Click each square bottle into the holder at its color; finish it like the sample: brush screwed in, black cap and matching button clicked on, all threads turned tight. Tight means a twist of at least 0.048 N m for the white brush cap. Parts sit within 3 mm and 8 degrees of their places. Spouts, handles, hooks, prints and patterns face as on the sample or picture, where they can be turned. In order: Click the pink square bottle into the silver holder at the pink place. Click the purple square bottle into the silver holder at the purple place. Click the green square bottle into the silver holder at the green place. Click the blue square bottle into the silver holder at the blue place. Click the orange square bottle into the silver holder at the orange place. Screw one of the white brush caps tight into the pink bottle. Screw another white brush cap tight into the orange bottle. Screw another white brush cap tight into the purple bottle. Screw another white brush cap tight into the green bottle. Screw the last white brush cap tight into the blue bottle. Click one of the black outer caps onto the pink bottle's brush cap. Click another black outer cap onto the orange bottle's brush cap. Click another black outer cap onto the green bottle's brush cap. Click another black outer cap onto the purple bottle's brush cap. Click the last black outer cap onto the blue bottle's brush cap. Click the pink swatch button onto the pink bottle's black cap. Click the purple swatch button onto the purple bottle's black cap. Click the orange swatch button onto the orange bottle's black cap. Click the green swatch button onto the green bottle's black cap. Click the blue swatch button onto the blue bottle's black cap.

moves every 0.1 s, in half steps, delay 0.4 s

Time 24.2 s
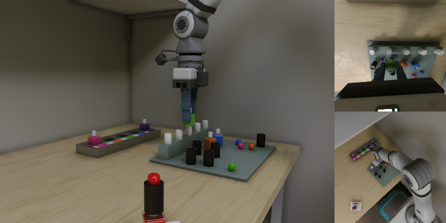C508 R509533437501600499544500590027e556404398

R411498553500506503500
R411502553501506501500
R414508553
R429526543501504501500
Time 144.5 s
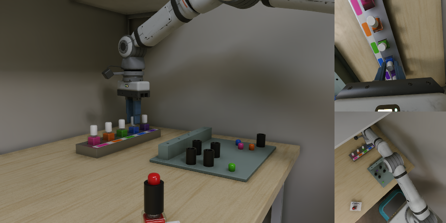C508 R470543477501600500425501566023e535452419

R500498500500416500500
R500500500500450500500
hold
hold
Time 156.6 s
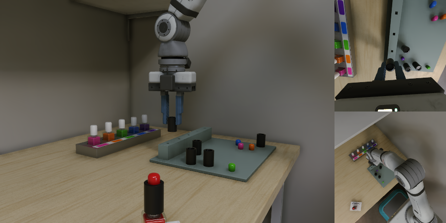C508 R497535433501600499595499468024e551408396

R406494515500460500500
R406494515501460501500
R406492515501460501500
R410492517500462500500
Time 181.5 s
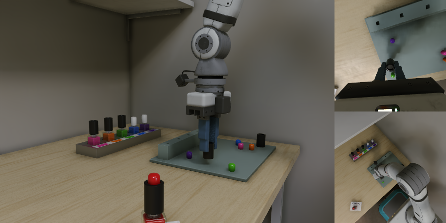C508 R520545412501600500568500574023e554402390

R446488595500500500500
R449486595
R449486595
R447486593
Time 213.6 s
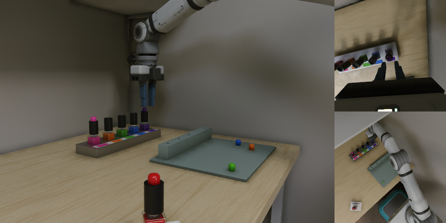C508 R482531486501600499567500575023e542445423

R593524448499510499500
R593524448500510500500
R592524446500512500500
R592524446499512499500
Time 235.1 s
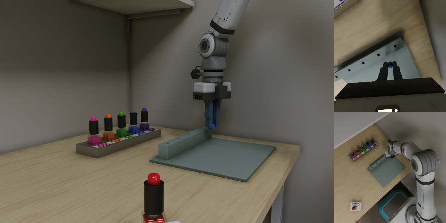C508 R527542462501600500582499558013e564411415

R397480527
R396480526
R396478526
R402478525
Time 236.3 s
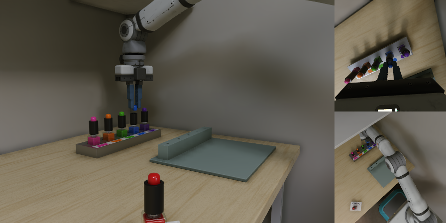C508 R471531476501600499582500558013e537445418

R499518501
R499524501
R500526500
R501524499
R503530497
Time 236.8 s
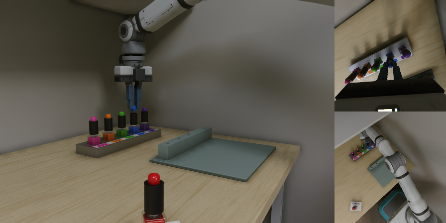C508 R470533477501600499582500558013e537446418

hold
hold
hold
R501520499
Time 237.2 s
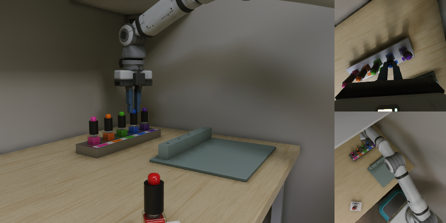C508 R470535477500600500582500558013e537448418

R501514499
R500508500
R500502500499500499510
R500500500500500500507
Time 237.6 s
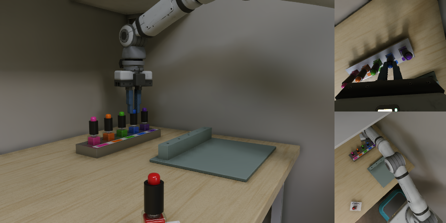C508 R470535477500600500582500558013e537448418

hold
hold
R500498500
R500492500
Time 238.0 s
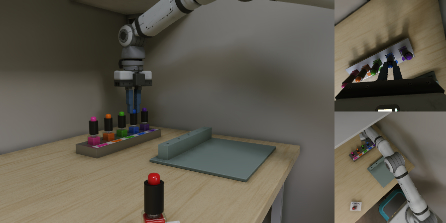C508 R470535477501600499582500558013e537448418

R501484499
R501480499
R501482499
R500490500
hold
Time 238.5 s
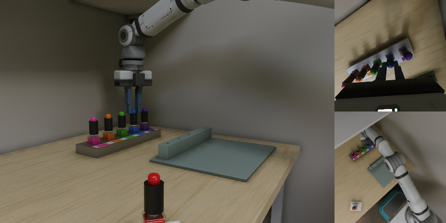C508 R470535477500600499582500558020e537448418

hold
R501500499500500500480
hold
hold
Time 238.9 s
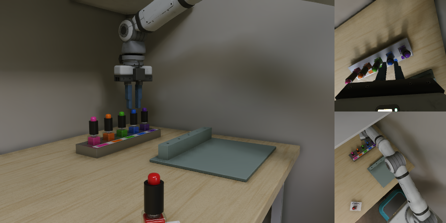C508 R470531477500600499582500558020e537446418

hold
hold
hold
hold
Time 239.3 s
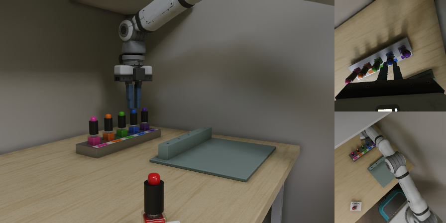C508 R470531477500600499582500558014e537446418

hold
R501508501
R501516501
R500522500
R501530499
R503538497
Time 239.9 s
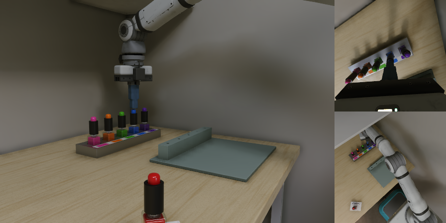C508 R470532477500600499582500558000e537446418

R503544497
R503544497
hold
R503544497497500494500
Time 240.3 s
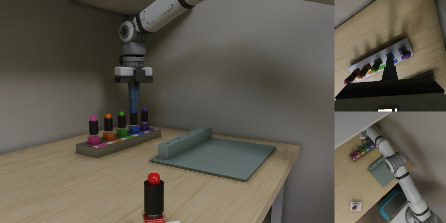C508 R470533477499600500582500558000e537446418

hold
hold
R501532499
R500520500
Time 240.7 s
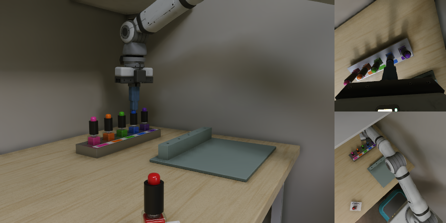C508 R471533477499600501582501558000e537446418

R500506500
R500496500
R499494501
hold
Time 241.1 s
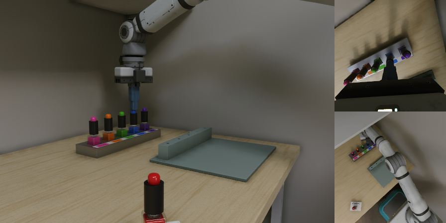C508 R471533477500600500582500558000e537447418

hold
hold
R507496493
R517494485
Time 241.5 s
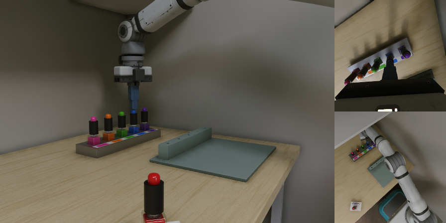C508 R470532477501600499582499558000e537447418

R537490466
R559492449500500500532
R575490436
R576490434
R559494449
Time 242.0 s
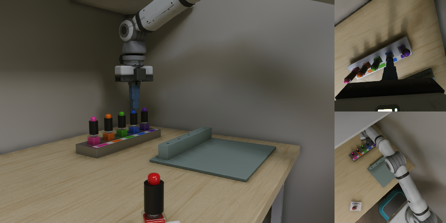C508 R472531475501600499582499558000e538443417

R539498468
R518500484
hold
hold
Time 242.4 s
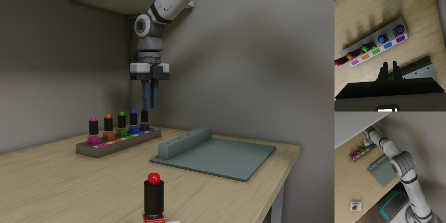C508 R484530465501600500582500558014e546423410

hold
hold
hold
hold
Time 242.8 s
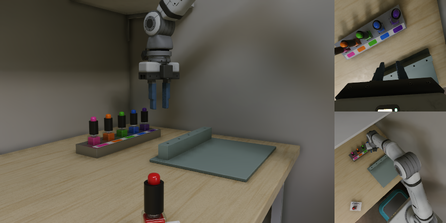C508 R491529459501600499582499558032e549418408

hold
hold
hold
hold
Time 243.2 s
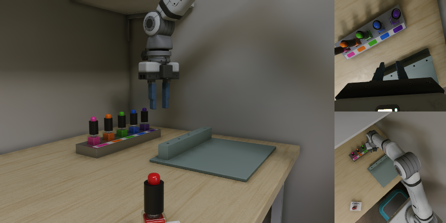C508 R491529459501600499582499558032e548418408

hold
hold
hold
hold
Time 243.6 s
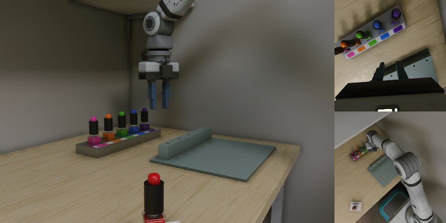C508 R491529459501600499582499558032e548418408

done
